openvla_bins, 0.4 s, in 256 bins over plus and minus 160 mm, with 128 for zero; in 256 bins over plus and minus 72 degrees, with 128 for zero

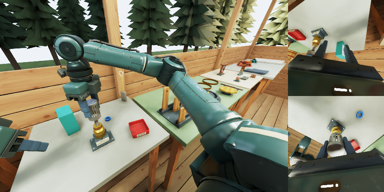R -193 52 370, 0 87 50, 14 -49 86, 45. L -297 133 257, 0 52 85, -100 0 0, 53. Base. Camera 1204, 0 -87 -50

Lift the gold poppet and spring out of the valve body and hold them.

134 122 136 128 130 129 83 135 124 136 128 128 128 142 128 128 128
